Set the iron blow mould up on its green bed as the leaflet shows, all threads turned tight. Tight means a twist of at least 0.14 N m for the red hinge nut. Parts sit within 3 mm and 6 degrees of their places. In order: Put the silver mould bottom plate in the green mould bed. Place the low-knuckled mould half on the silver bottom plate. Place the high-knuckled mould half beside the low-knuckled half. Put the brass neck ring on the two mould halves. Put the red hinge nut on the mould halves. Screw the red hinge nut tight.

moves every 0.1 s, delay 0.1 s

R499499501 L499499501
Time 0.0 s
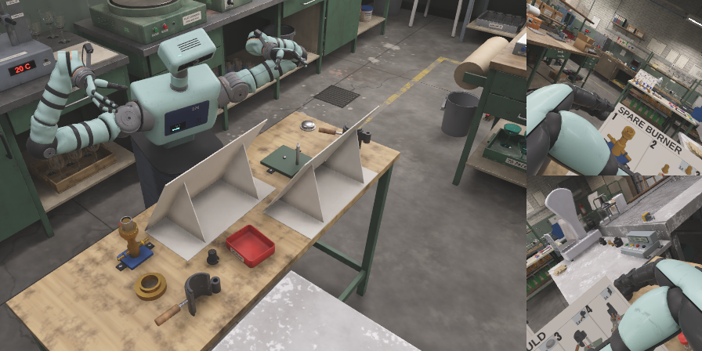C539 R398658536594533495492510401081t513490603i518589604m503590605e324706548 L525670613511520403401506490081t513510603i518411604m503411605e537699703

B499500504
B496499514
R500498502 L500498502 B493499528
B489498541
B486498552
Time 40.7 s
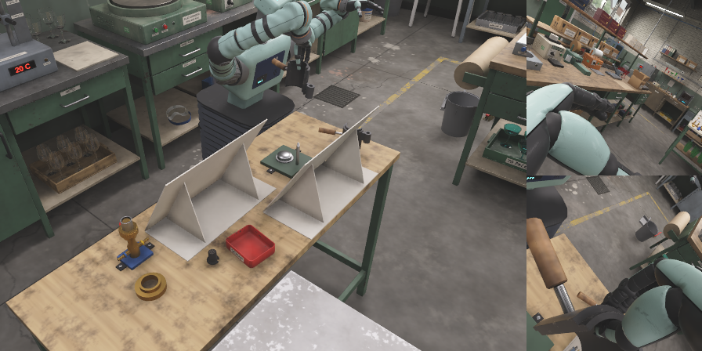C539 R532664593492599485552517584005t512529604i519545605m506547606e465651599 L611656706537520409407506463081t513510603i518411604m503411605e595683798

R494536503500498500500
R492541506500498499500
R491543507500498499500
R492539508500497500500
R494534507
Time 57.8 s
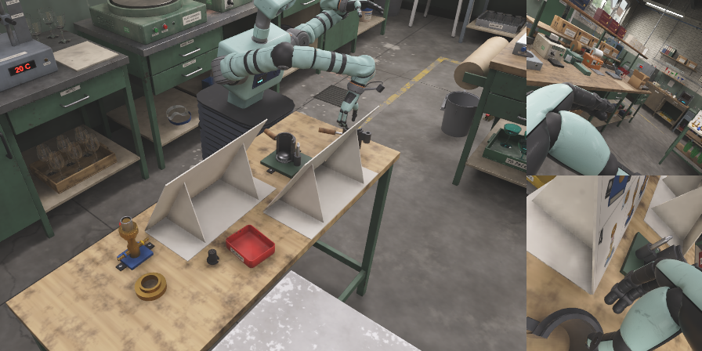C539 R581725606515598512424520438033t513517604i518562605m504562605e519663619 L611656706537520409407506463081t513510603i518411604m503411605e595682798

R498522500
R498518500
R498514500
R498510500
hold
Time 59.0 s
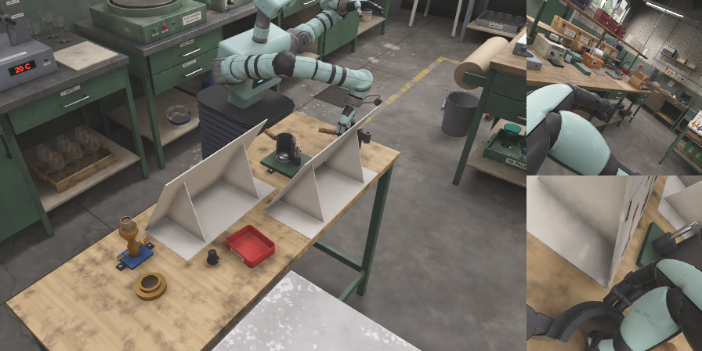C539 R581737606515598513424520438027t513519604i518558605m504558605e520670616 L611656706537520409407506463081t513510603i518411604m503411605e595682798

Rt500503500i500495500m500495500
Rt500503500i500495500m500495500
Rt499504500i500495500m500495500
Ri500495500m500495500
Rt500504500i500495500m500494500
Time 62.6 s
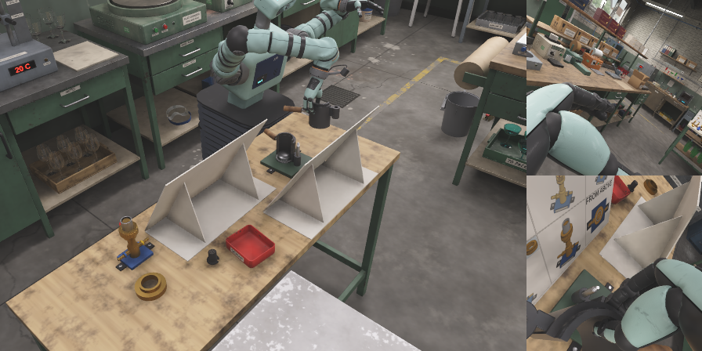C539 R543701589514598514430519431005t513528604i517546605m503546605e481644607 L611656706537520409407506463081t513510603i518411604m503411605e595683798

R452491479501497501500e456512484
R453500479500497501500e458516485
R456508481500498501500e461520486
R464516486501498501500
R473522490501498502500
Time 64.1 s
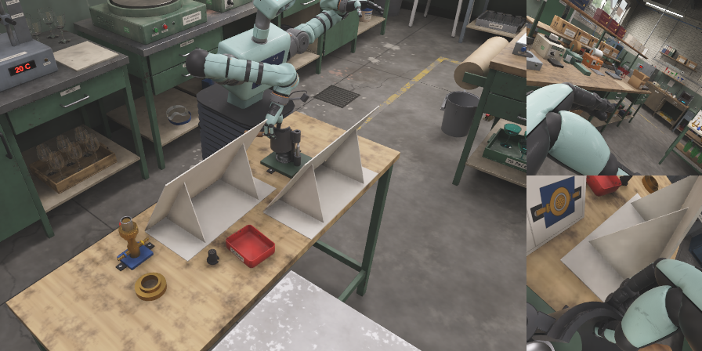C539 R511717576510598516435518426005t512528604i517546605m503546606e448659596 L611656705537520409407506463081t513510603i518411604m503411605e595682798

R500497502
R502498503
R502498504
R501498504
R501499503
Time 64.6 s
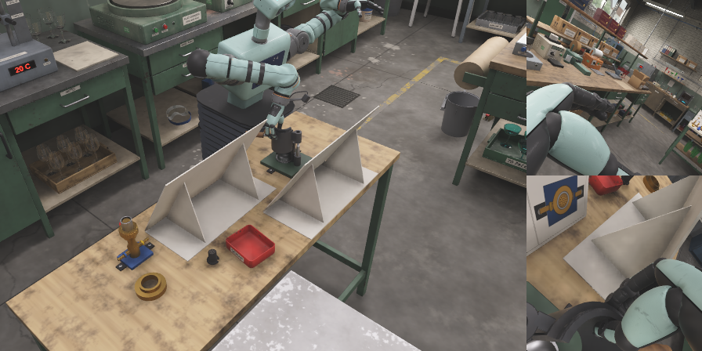C539 R512718576510598515435518426005t512528604i517546605m503546606e449659596 L611656705537520409407506463081t513510603i518411604m503411605e595682798

R501499502
R500499502
R499499502
R499500501
R499499501
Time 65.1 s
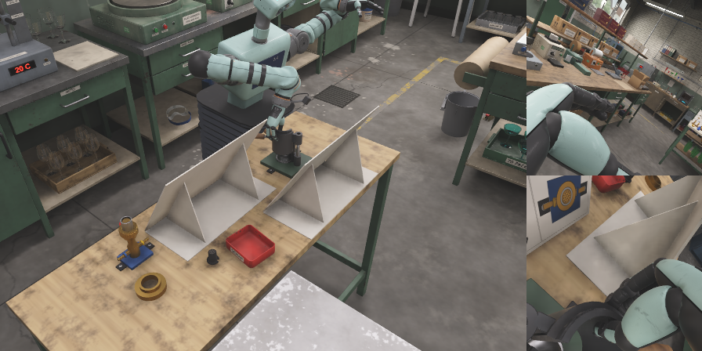C539 R513720577510598515435518426005t512528604i517546605m503546606e450659595 L611656705537520409407506463081t513510603i518411604m503411605e595682798

hold
R499496501
hold
hold
hold
hold
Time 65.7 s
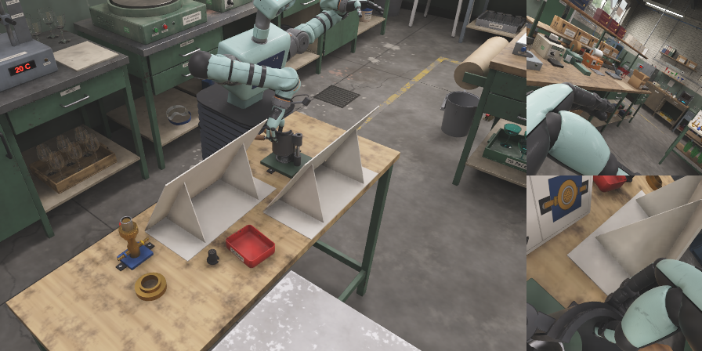C539 R513721577510598515435518426005t512528604i517546605m503546606e450660595 L611656705537520409407506463081t513510603i518411604m503411605e595683798

R499495503
hold
hold
R500495502
hold
R499495501
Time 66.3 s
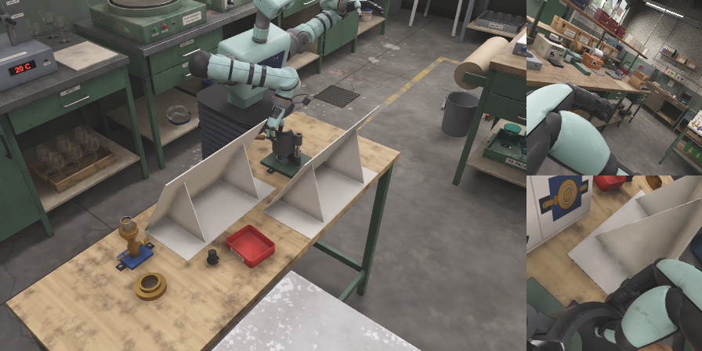C539 R513721577510598515435518426005t512528604i517546605m503546606e450660595 L611656705537520409407506463081t513510603i518411604m503411605e595683798

R498496501500500501500
R498497501500500502500
R498498500500500503500
R498498499500500504500
R499498499500500505500
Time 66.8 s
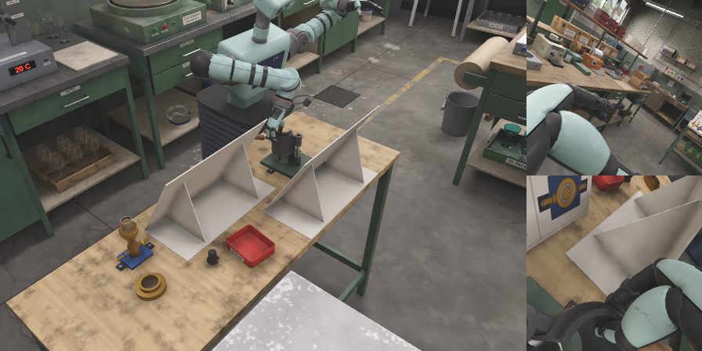C539 R513722577507599515435516426005t512528604i517546605m503546606e452659595 L611656705537520409407506463081t513510603i518411604m503411605e595682798

R499498502500500504500
R499498503500500503500
R500497501500500503500
R500498500
R500499501501500500500
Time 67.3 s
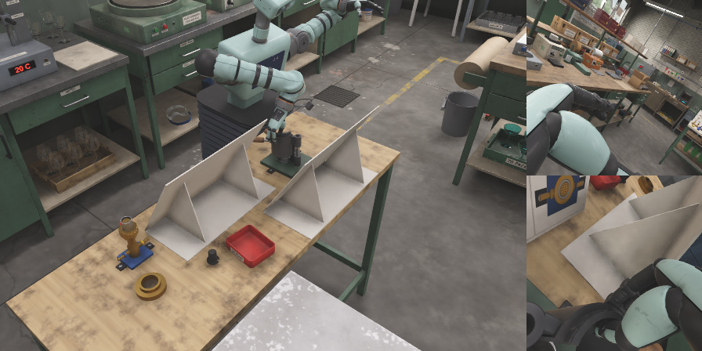C539 R512723577500599515434511426005t512529604i517546605m503546606e456658595 L611656705537520409407506463081t513510603i518411604m503411605e595682798

R499499502501500498500
R499499502500500496500
R499498501500500496500
hold
hold
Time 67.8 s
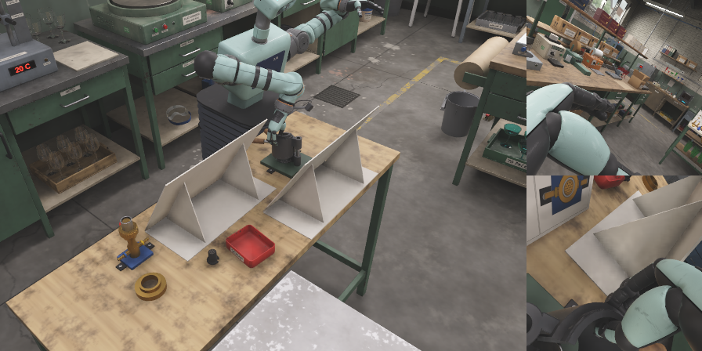C539 R513725577503599515434514426005t512529604i517546605m503546606e455659594 L611656705537520409407506463081t513510603i518411604m503411605e595683798

hold
R499496501
R500498501
R500500502501500500500
R500501503501502501500
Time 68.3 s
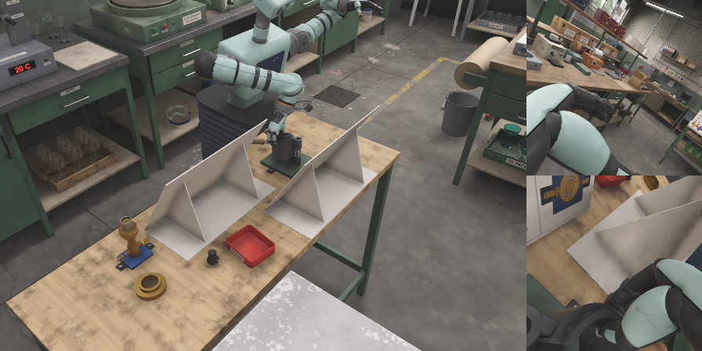C539 R513726577503599516434514426005t512529604i517546605m503546606e455660594 L611656705537520409407506463081t513510603i518411604m503411605e595683798

R499500503500503500500
R499500503500503499500
R499500503500503500500
R499499504500504500500
R499499504500504499500
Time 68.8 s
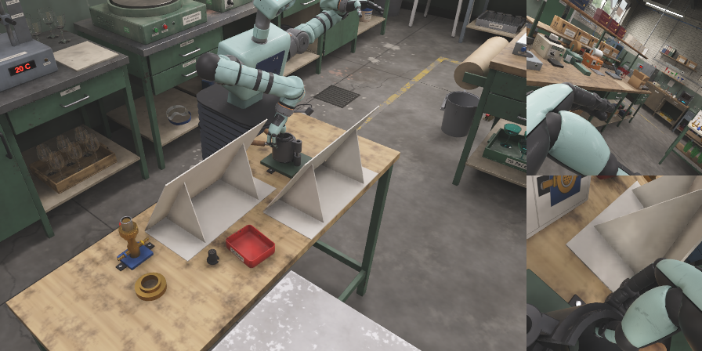C539 R513728578503599516430513430005t512529604i517546605m503546606e457661593 L611656705537520409407506463081t513510603i518411604m503411605e595683798

R499500504500504499500
R499500504501504498500
R499499504501504498500
R498499504500505498500
R499500504500505497500
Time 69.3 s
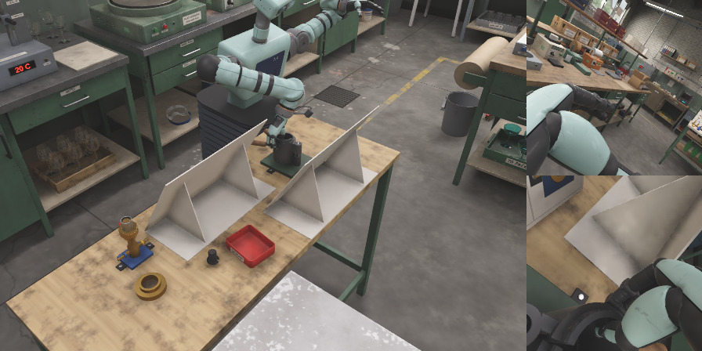C539 R513731580507599515425515436005t512529604i517546605m503546606e457662593 L611656705537520409407506463081t513510603i518411604m503411605e595683798

R499499504500503497500
hold
hold
R499496502501502501500
R500497503501504502500
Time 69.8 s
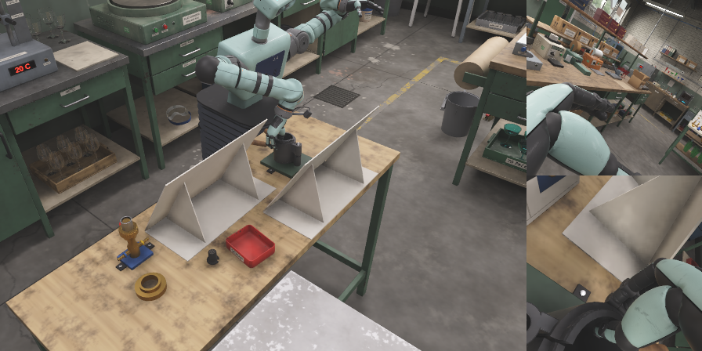C539 R513732580510598515422517439005t512529604i517546605m503546606e456663592 L611656705537520409407506463081t513510603i518411604m503411605e595683798

R500498503501504502500
R500497503501503501500
R499498502501502500500
R499499501
hold
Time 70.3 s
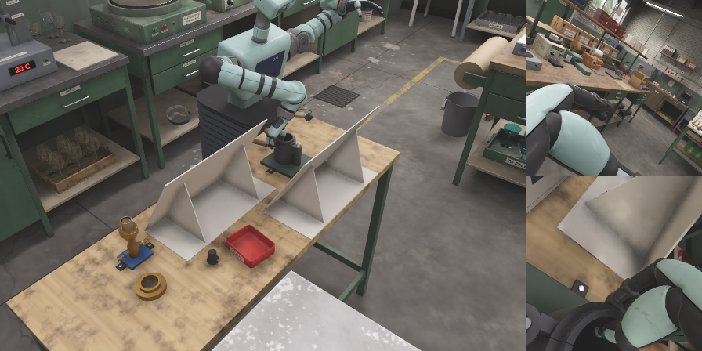C539 R513733581508598516418516444005t512529604i517546605m503546606e459663592 L611656705537520409407506463081t513510603i518411604m503411605e595682798

hold
hold
R499496500
hold
R499496501
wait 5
R499499501500500500500t503526488i499483492m501489495
R499500502t501508497i500495498m500497498
Rt500499500i500501500m500501500
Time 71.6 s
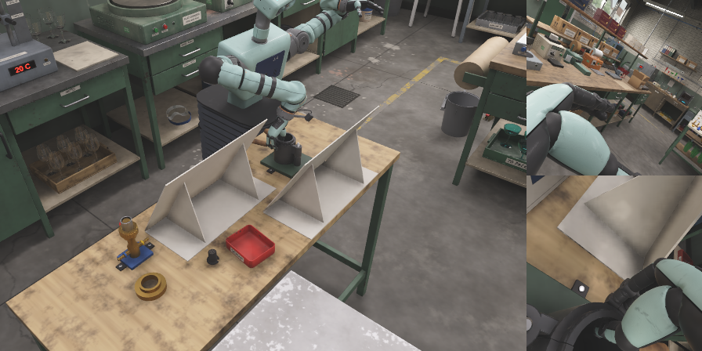C539 R513733581508598516418515444005t512528604i517546605m503546606e459663592 L611656705537520409407506463081t513510603i518411604m503411605e595682798

Rt500499500i500501500m500501500
R499500501t500498500i500502500m500502500
Rt500498500i500502500m500502500
Rt500495500i500507500m500508500
Rt500490500i500512499m500512499
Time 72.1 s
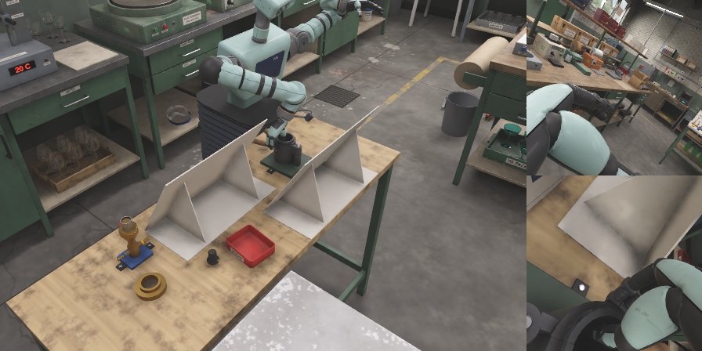C539 R513733581508598516418515444011t512525604i518549606m503549606e459663592 L611656706537520409407506463081t513510603i518411604m503411605e595682798

Rt500492500i500511499m500511499
Ri500507500
hold
hold
R499498500
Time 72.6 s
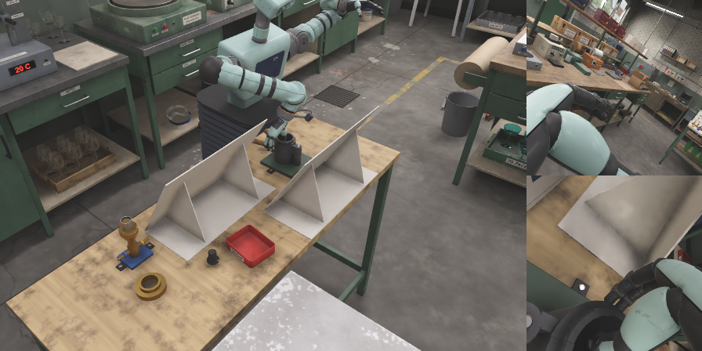C539 R513733581508598516418516444032t512516604i518561605m503562605e459663592 L611656706537520409407506463081t513510603i518411604m503411605e595682798

Rt501500500
R499499500
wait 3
R499493500
R499486500
R499479501
R499473501499499500500
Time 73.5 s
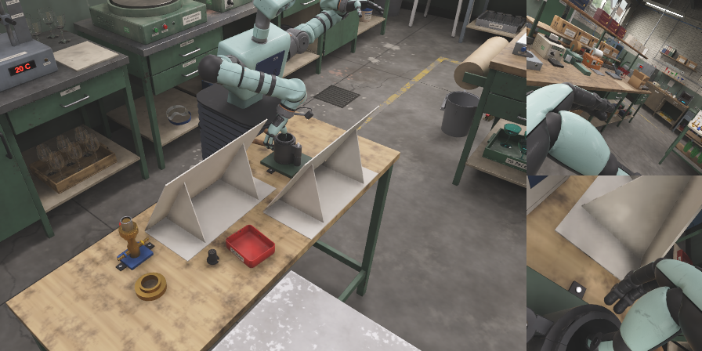C539 R513730581508598516418516444032t513517604i518561605m503562605e458662592 L611656706537520409407506463081t513510603i518411604m503411605e595682798

R500467502499497500500
R503461504498494498500
R508455507495486496500
R514452511493478494500
R522454515492475493500
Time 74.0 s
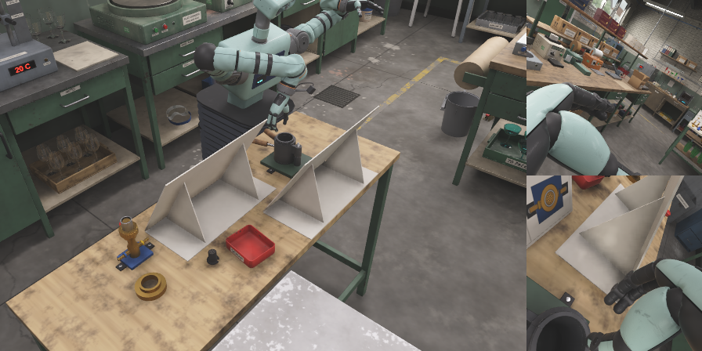C539 R516709583510599512430515430032t513517604i518561605m503562605e455654597 L611656706537520409407506463081t513510603i518411604m503411605e595682798

R529457517493475492500
R534460516495475491500
R536462514496476491500
R534466512497478492500
R532471510498480492500
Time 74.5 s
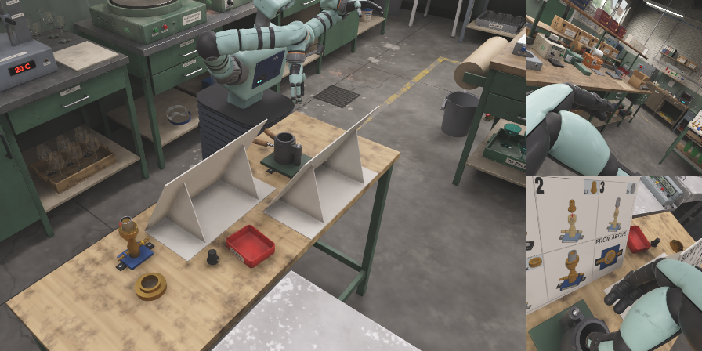C539 R535686591521598508472514405032t513517604i518561605m503562605e457647602 L611656706537520409407506463081t513510603i518411604m503411605e595682798

R527477507499482492500
R521482504500484493500
R513488502500488494500
R506494501500491496500
R501497500500495498500
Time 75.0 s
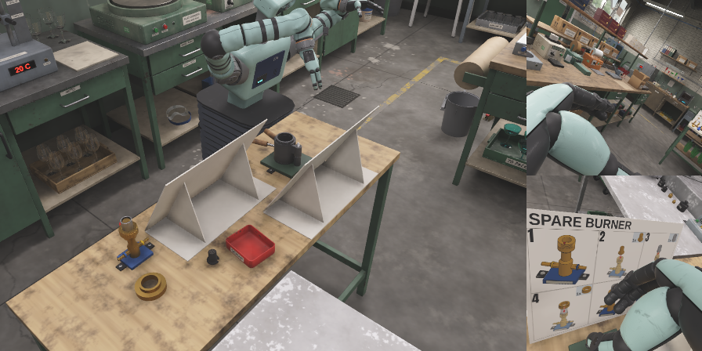C539 R548677594528595513503513401032t513517604i518561605m503562605e461646603 L611656706537520409407506463081t513510603i518411604m503411605e595682798

hold
hold
hold
B500497500
B500493500
B500487500
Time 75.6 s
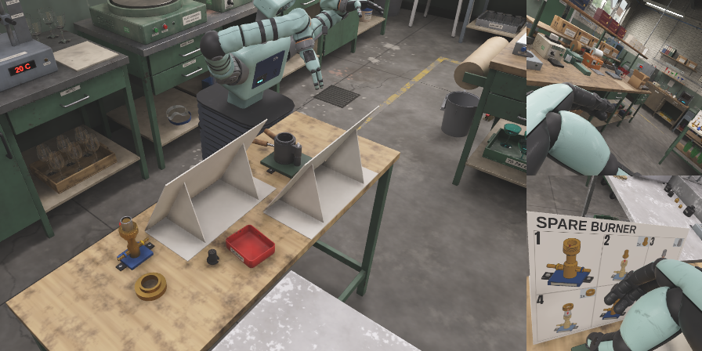C539 R548676594529595514506513401032t513517604i518561605m503562605e460647602 L611656706537520409407506463081t513510603i518411604m503411605e595682798

R497499498 B500482500
B500477500
B500472500
B500467501
B499462501
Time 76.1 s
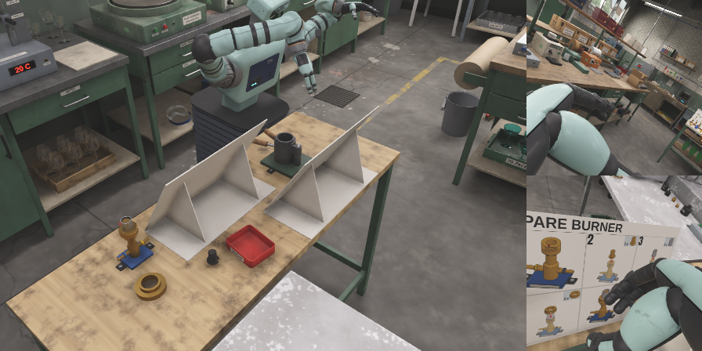C539 R541676586529595514506513401032t513517604i518561605m503562605e453647593 L604656697537520409407506463081t513510603i518411604m503411605e587682790

B499458500
B500454500
B500450500
B500446500
B500443501
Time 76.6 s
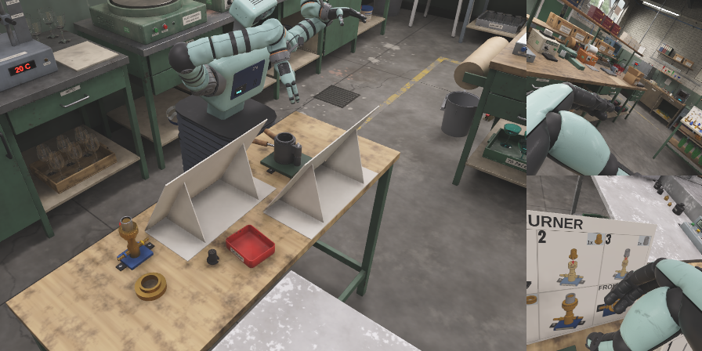C539 R526676570529595514506513401032t513517604i518561605m503562605e437647575 L589656682537519409407506463081t513510603i518411604m503411605e571682772

B499439501
B499436500
B500435500
B500432501
B499431501
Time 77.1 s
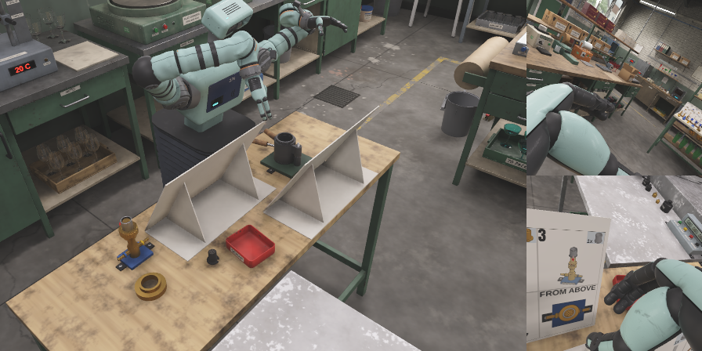C539 R501676542529595514506513401032t513517604i518561605m503562605e414647550 L564656654538519409407506463081t513510603i518411604m503411605e548682746

B499429500
B500428500
B500428501
B499428501
B499428500
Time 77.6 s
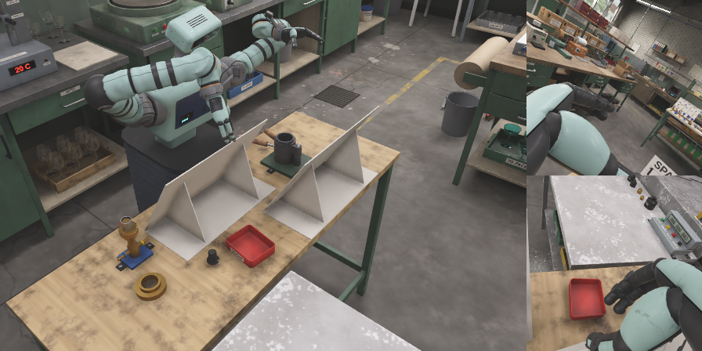C539 R475676512529595514506513401032t513517604i518561605m503562605e388647520 L538656624538520410407506463081t513510603i518411604m503411605e521682717

B500429500
B500429501
B499431501
B499433500
B500435500
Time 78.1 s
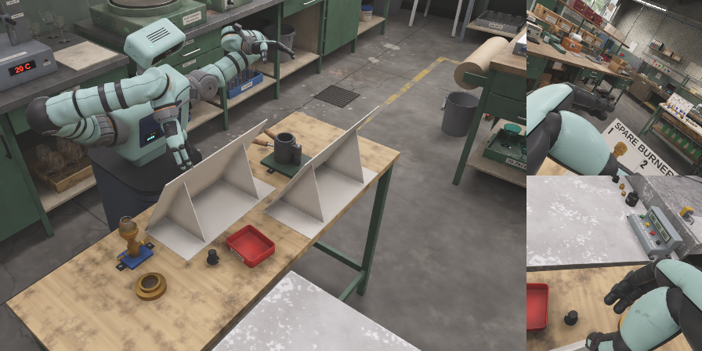C539 R449677482529595515507513401032t513517604i518561605m503562605e362647490 L511656595538520410408506462081t513510603i518411604m503411605e494682687

B500437501
B499440501
B499443500
B500446500
B500451501
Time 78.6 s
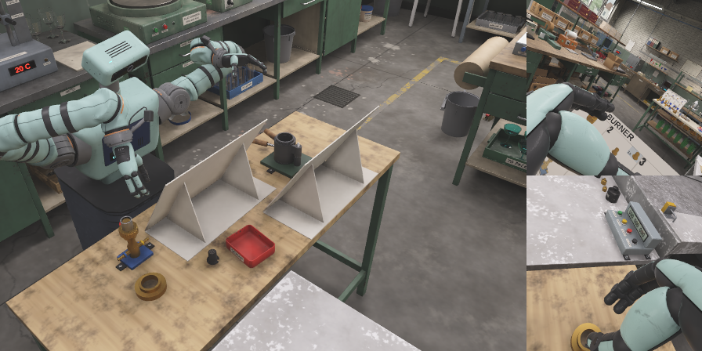C539 R428677459529595515507513401032t513517604i518561605m503562605e339647464 L490656571538520410408506462081t513510603i518411604m503411605e471682662

B500455501
B500459500
B500463500
B499468500
B499473500
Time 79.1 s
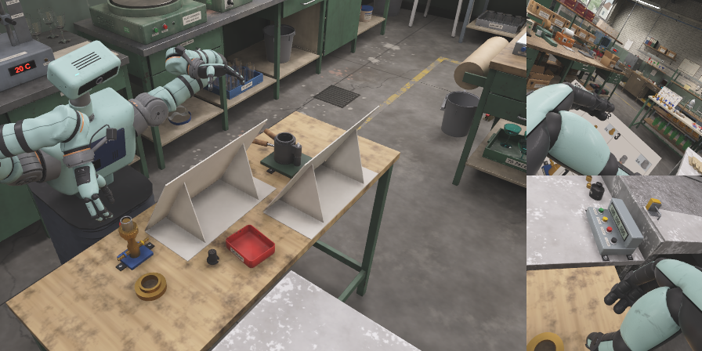C539 R411676439529595515507513401032t513517604i518561605m503562605e323647446 L473656552538520410408506462081t513510603i518411604m503411605e455682643

B500477500
B500482500
B500488500
B500494500
hold
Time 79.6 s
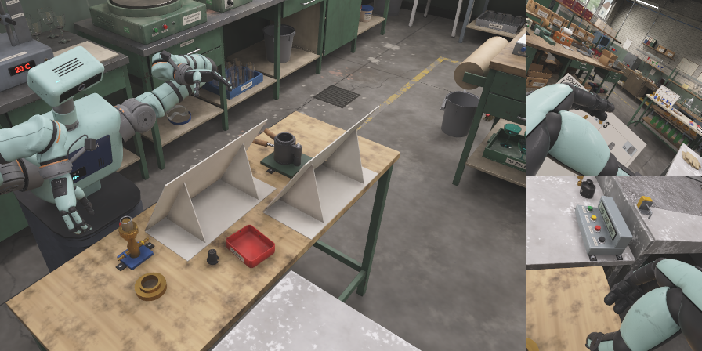C539 R402677430529595515507513401032t513517604i518561605m503562605e315647437 L464656542538520410408506462081t513510603i518411604m503411605e447682635

hold
hold
hold
hold
hold
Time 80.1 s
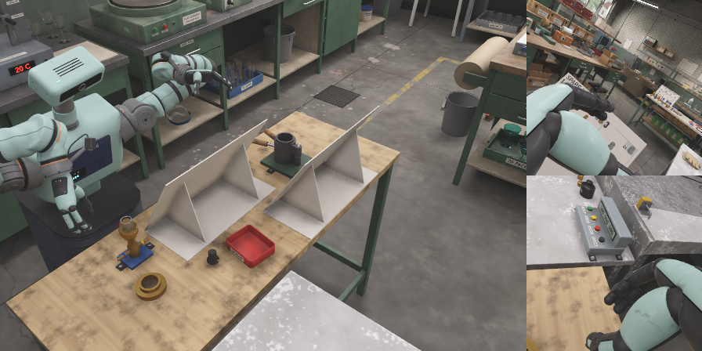C539 R402676430529595514507513401032t513517604i518561605m503562605e315647437 L464656542538520410408506462081t513510603i518411604m503411605e447682634

hold
hold
Ri500501500
Rt499496501i499507501m500494497
Rt500486502i498516502m501482486
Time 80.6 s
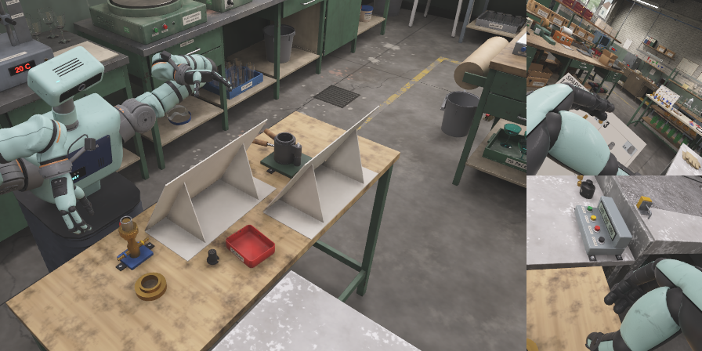C539 R402676430529595515507513401033t513516604i518562605m503561605e315647437 L464656542538520410408506462081t513510603i518411604m503411605e447682634

Rt500478500i496521500m502476469
Rt500478498i496520497m502483467
Rm501493474
Rm500498489
Rm500499494
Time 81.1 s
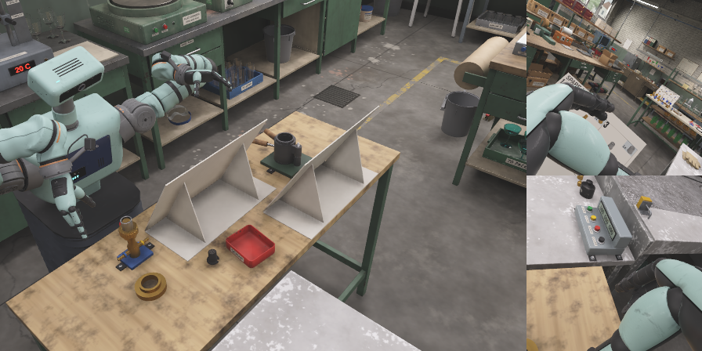C539 R402676429529595515507513401058t512491604i513587605m505537567e315647437 L464656542538520410408506462081t513510603i518411604m503411605e447682634

Rm500500497
hold
Rm500500499
hold
Rt501504501i500499500
R500503500500497500500t501507502i500497501
R502509501501493499500t500503501i500499500
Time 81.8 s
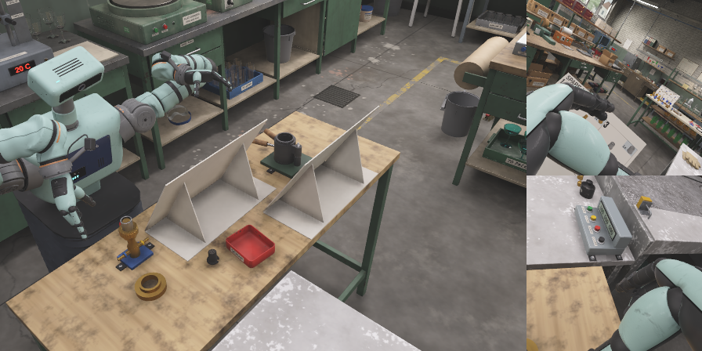C539 R402677429529595515508513401057t513492604i513585605m505537563e315647437 L464656542538520410408506462081t513510603i518411604m503411605e447682634

R505517502501489498500i499500500
R508524503501487497500i500501500
R511532505501484495500
R513539507500481493500
R513545508501479490500
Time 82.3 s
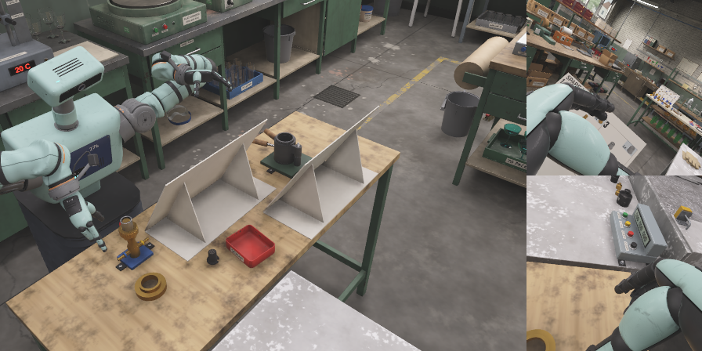C539 R408691431529593523533513406054t513494605i513584605m505536563e313654432 L464656542538520410408506462081t513510603i518411604m503411605e447682634

R512549509502477488500
R510551509503476487500
R508551508504476486500e492531488
R506548506505478487500e495528490
R504543503506482489500e499527491
